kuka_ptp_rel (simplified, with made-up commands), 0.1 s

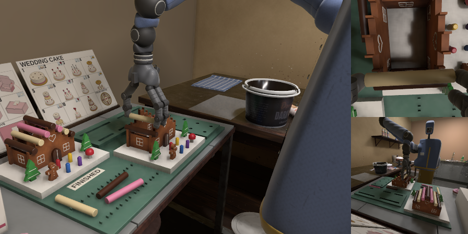R joints 121 23 -123 116 -60 18 -5, 668 -56 144, -1 1 -100, -100 -8 1, 115, tips 0 -70 177, 15 69 178, -15 66 178. Torso joints 621. Camera 13 620 503, 57 -74 -36, -78 -62 4

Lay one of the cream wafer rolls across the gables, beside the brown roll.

GRIP(111.4)
SET_thumb({thumb_x 0.0, thumb_y -1.1, thumb_z -0.2})
